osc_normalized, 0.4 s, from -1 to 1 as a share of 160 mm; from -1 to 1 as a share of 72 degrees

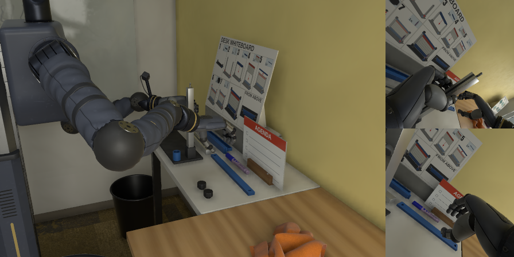R 506 -255 121, 42 4 -90, 90 9 43, 38, tips 15 20 124, 21 73 126, 4 73 126, -12 74 122, -27 75 109. L 480 -86 187, 11 -99 -2, -99 -11 -1, 14, tips 15 -30 124, 21 -59 125, 5 -60 125, -12 -61 121, -27 -57 109. Camera 19 -1165 571, 37 85 -36, 92 -40 0

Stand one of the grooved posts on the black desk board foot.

[0.000, 0.000, 0.000, 0.000, 0.000, 0.000, 0.22, 0.000, 0.000, 0.000, 0.000, 0.000, 0.000, 0.000, 0.000, 0.000, 0.000, 0.000, 0.000, 0.000, 0.000, 0.000, 0.002, 0.001, -0.149, -0.005, 0.003, -0.008, 1.00, -0.008, 0.001, -0.002, 0.000, 0.000, 0.000, 0.000, 0.000, 0.000, 0.000, 0.000, 0.000, 0.000, 0.000, 0.000]
